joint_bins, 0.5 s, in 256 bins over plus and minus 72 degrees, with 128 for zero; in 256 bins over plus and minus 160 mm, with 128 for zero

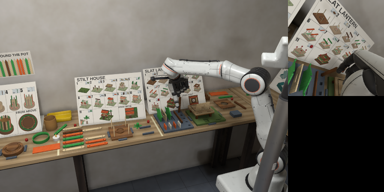R joints -36 17 83 -67 91 40, 608 225 159, -11 -21 -97, 89 -45 0, 76, tips 21 0 177, 22 133 178, 9 62 105, -14 57 94, -30 55 85. Torso joints 312. Base. Camera -592 793 871, 85 -25 -46, -29 -96 -1

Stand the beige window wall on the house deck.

127 133 134 142 91 122 142 128 128 128 128 128 128 128 128 128 128 128 128 128 128 128 128 128 128 128
